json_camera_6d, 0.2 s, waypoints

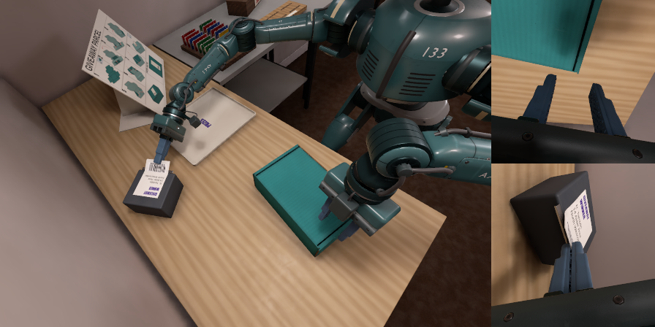R -254 -11 676, -29 95 -9, -19 -15 -97, 0. L 174 119 451, -9 66 74, 57 65 -51, 41. Base. Camera 617, -12 -55 -83
{"right": {"position": [-0.254, -0.011, 0.676], "rotation": [0.939, 0.264, -0.220, -0.187, -0.147, -0.971], "gripper": 0.000}, "left": {"position": [0.174, 0.119, 0.451], "rotation": [0.819, -0.372, 0.437, 0.566, 0.649, -0.508], "gripper": 0.041}, "base": [0.000, 0.000, 0.000]}

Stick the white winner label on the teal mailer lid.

{"right": {"position": [-0.256, -0.012, 0.665], "rotation": [0.939, 0.264, -0.219, -0.185, -0.146, -0.972], "gripper": 0.000}, "left": {"position": [0.173, 0.119, 0.451], "rotation": [0.819, -0.372, 0.437, 0.566, 0.649, -0.508], "gripper": 0.041}, "base": [0.000, 0.000, 0.000]}
